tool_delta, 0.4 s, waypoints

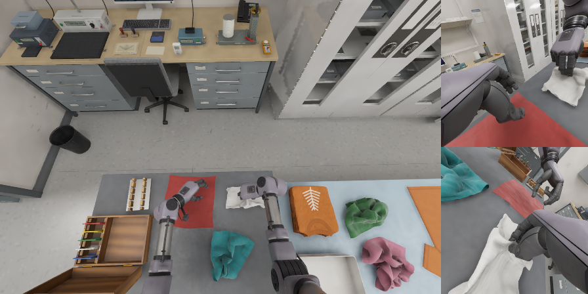R 133 932 130, -1 100 1, -100 -1 -2, 0, tips 15 41 123, 21 55 125, 5 53 125, -12 43 56, -28 40 51. L -89 887 151, 47 88 10, -39 30 -87, 43, tips 15 -18 124, 23 -76 125, 5 -76 125, -11 -40 66, -27 -37 59. Base. Camera 1777, 0 91 41, 100 0 0

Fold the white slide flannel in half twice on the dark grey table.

R500505458496501500500t503522490i499489496m500490495r500499501l500500500 L500500500500500500501t500500500i500500500m500500500r500500500l500500500 B500500500
